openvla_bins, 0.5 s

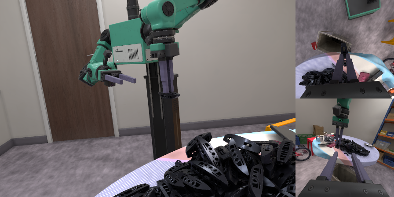R -74 -62 816, 62 24 -75, -78 11 -62, 45. L 63 -30 718, 10 97 20, 81 -20 55, 8. Camera 296, -10 -97 -21

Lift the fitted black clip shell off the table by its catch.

137 131 121 128 149 110 143 69 100 144 129 137 130 0
